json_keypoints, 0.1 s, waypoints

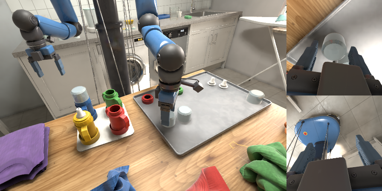R 289 -250 146, 0 0 -100, 0 -100 0, 94. L 544 261 45, 0 0 -100, -89 45 0, 71. Base. Camera 928 167 423, -81 1 -58, 7 100 -7
{"right": {"points": [289.1, -250.2, 265.7, 289.1, -193.2, 145.7, 289.1, -307.2, 145.7]}, "left": {"points": [543.7, 260.8, 165.3, 503.5, 280.8, 45.1, 584.7, 240.2, 45.5]}, "base": [0.0, 0.0, 0.000]}

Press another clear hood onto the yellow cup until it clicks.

{"right": {"points": [288.9, -250.5, 265.1, 288.9, -193.5, 145.1, 288.9, -307.5, 145.1]}, "left": {"points": [542.8, 260.3, 156.0, 502.8, 280.4, 35.8, 583.9, 239.7, 36.2]}, "base": [0.5, -0.2, -0.001]}
